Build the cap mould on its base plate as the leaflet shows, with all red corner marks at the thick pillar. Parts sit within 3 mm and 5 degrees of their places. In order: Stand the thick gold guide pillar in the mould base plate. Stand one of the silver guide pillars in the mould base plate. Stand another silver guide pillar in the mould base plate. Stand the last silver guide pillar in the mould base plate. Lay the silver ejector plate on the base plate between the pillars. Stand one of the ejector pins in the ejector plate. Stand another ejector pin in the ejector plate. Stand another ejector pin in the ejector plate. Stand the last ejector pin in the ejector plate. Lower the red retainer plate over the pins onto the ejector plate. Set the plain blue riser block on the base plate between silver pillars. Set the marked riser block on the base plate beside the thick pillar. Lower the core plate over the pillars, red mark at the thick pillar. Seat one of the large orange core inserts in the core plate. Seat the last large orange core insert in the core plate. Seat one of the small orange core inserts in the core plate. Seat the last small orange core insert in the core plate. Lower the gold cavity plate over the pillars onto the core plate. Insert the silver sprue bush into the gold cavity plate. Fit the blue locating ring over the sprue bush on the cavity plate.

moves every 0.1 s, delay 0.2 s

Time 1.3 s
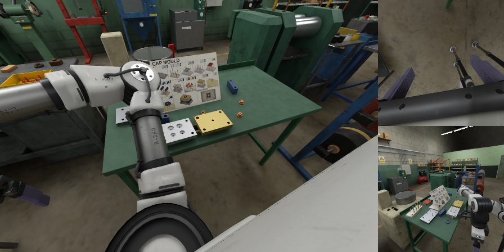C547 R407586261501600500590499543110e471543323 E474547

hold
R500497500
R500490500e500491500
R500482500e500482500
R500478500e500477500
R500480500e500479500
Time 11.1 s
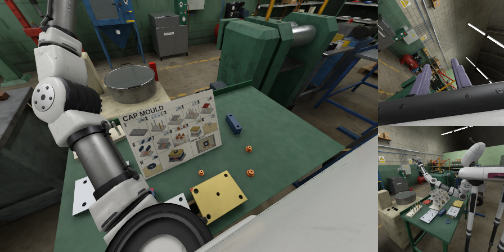C547 R440470431516469594519408466040e439543305 E474547

R500508502497500502500
R501523504492500506500
R500543507485500509500e492500492
R496564507478500513500e488498487
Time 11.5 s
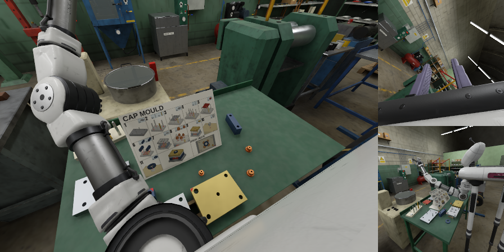C547 R440476432517478596525407474040e438543304 E474547

R490585504471500515500e487498484
R481606496465499516500e483500482
R469623483460498516500e481501479
R456634465455498515500e481500476
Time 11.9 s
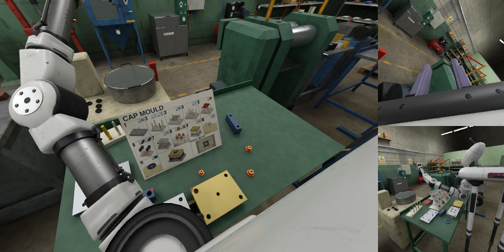C547 R435515433516524596545412514040e432543298 E474547

R447637445452497512500e482500475
R443630426451495509500e484499474
R444618411452494506500e485500475
R449600403455494503500e487500476
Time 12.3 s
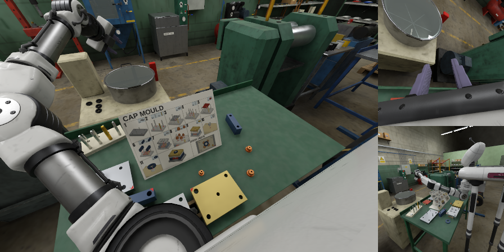C547 R416564413504574567556443560040e423543287 E474547

R457580403460494500500e489500479
R467559413466495498500e492500482
R478540431474496498500e494500487
R487523454483497499500e497499493
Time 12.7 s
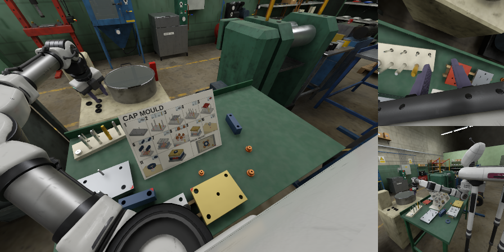C547 R397600374499599516551487585040e418543277 E474547

R494510477491498499500
hold
hold
hold
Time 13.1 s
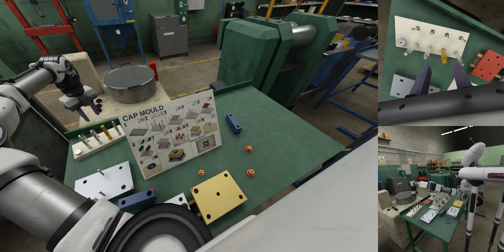C547 R393606361500600500548500588040e416543274 E474547

hold
hold
hold
R501500501
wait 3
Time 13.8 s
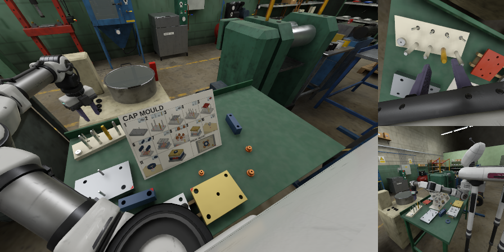C547 R393606362500600500548500588040e417543275 E474547

R503509499e496507497
R506518498e492514495
R508523497
R508523497500500499500
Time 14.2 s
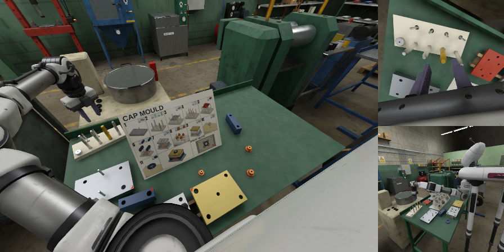C547 R394609362500600500548500588040e415546274 E474547

R507523498
R504523499
R502524500
R500524499
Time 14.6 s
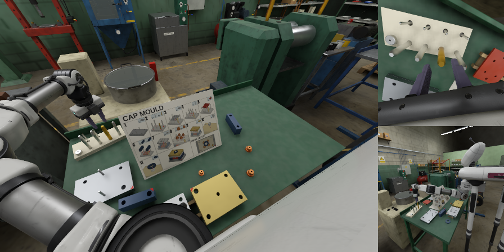C547 R397619361501600500548499588040e413551272 E474547

R500524500e498509501
R500522500500500500460
R501515500
R500507499
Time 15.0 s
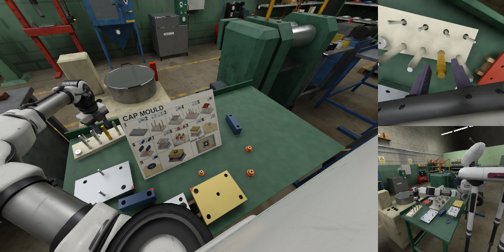C547 R397629361501600500548499588040e412555273 E474547

hold
R500500500
hold
hold
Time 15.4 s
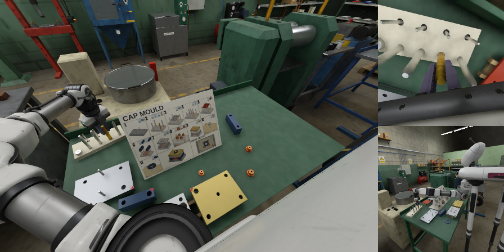C547 R397631361501600500548499588017e411556273 E474547

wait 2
R500490500
R500479500
R501472498
R504471494e503482493
R509475485e501480484
R515481476e496487473
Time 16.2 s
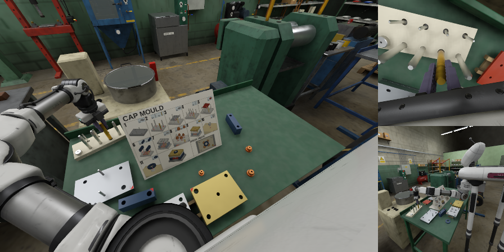C547 R398623360501600500548499588017e412551271 E474547

R522489464e491496461
R528496456e489505453
R530501452e491506451
R530505452e496500454
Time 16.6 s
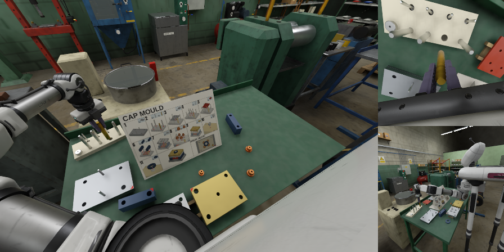C547 R405616348500600500548500588017e409548256 E474547

R531506452
R531507451e499508454
R531506451
R530507452
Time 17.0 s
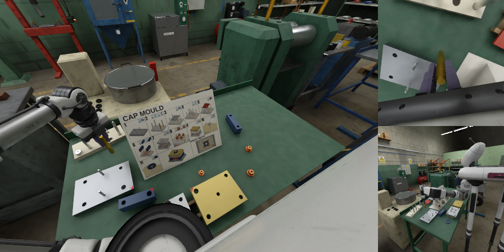C547 R417618328500600500548500588017e408549236 E474547

R530506452
R530506453e512497459
R526505459
R520504469
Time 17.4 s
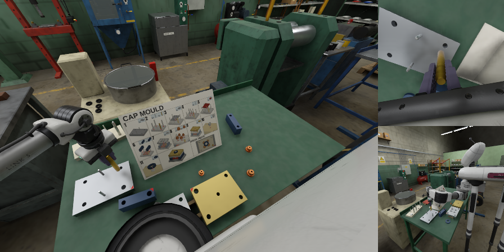C547 R429620308500600501548500588017e411550218 E474547

R511502483
R504501494
hold
hold
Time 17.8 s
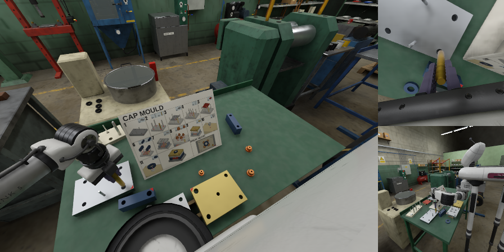C547 R436622297500600500548500588017e414550210 E474547

R498503499
R497507498
R497509498
R499509500
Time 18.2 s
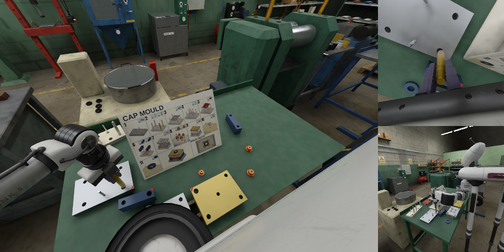C547 R436623296500600500548500588017e413551210 E474547

R500508500
R500509500
R500509500
R500508500
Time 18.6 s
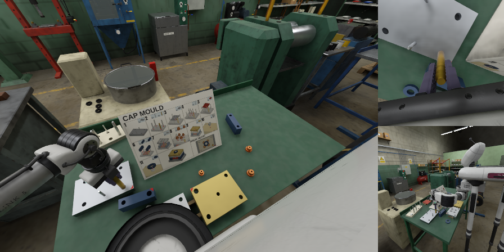C547 R435627296501600500548500588017e413553210 E474547

hold
R500501500
hold
hold
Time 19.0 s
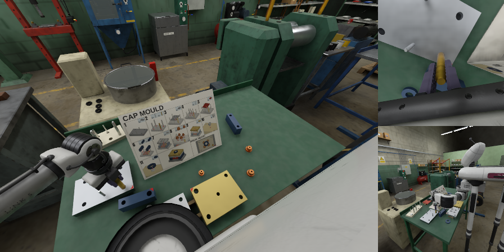C547 R435629296501600500548500588017e412554210 E474547

R500501500500500500513
hold
hold
hold
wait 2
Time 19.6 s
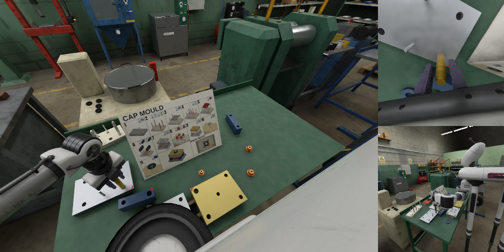C547 R435630296501600500548500588030e412554210 E474547

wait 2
R500486500e503491498
R500471500500500500506e507482497
R499462500
R498463502
R492468507
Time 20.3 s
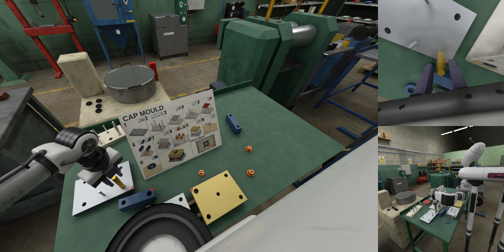C547 R435620296500600500548500588030e414549209 E474547

R485475514e495502510
R475483523e488512520
R466489531e486512528
R460494535e488506532
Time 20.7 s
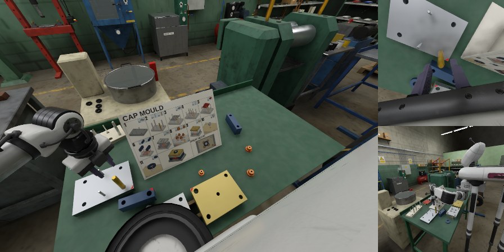C547 R427608303501600500548499588036e413549213 E474547

R457496537e489505534
R455498537e491503536
R454500537e492504537
R454500537e494504538
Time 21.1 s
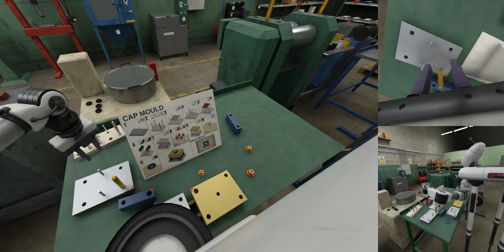C547 R412607317501600500548500588036e408551227 E474547

R455500537
R454501537
R455503536
R458508533e501508542
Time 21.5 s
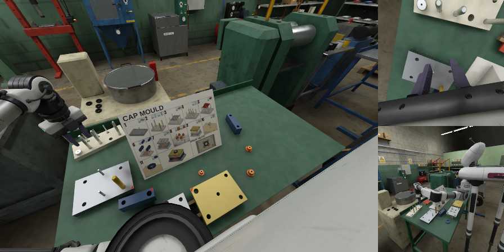C547 R391607335502600500548499588036e406554244 E474547

R464512529e503508538
R475516520
R486517511500500502500
R494511504
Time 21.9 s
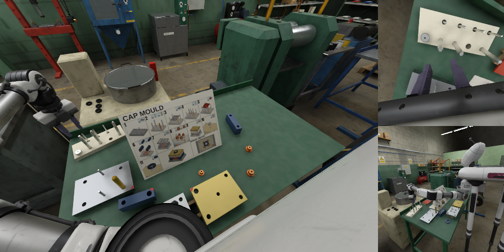C547 R379611345502600500548499588036e407558260 E474547

R498504501
hold
hold
hold
hold
